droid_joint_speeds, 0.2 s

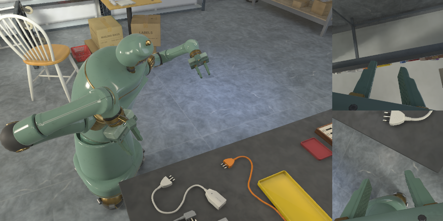R joints 79 118 -8 133 -84 103 11, 420 -357 106, 36 10 -93, -12 -98 -15, 55. L joints 9 61 46 129 -91 78 -75, 529 328 16, 57 -70 -43, 82 45 37, 36. Torso joints 13. Camera 716 -863 741, -25 72 -64, 94 33 0

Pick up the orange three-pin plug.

[-1.08, -0.15, 0.78, -0.25, -0.04, -0.27, -0.16, 0.50, 0.55, 0.44, -1.00, 0.27, -0.11, -1.00, 0.39, 0.67, 0.000]
